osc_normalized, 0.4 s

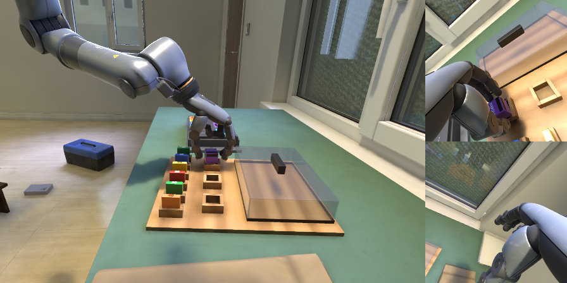R 505 21 1368, 0 0 -100, 100 0 0, 96, tips 17 -13 122, 29 106 124, 6 107 125, -18 107 121. L 416 267 831, 0 -1 -100, -96 -29 0, 40, tips 17 -18 124, 26 -75 125, 6 -75 125, -13 -40 66. Camera 476 -239 1054, -11 93 -36, 99 13 5

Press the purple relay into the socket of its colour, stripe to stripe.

[0.000, 0.000, 0.000, 0.000, 0.000, 0.000, -1.00, 0.000, 0.000, 0.000, 0.000, 0.000, 0.000, 0.000, 0.000, 0.000, 0.000, 0.000, 0.000, 0.000, 0.000, 0.000, 0.000, 0.000, 0.000, 0.38, -0.001, -0.035, 0.000, 0.002, 0.033, -0.004, 0.000, 0.039, -0.001, 0.000, 0.000, 0.000]
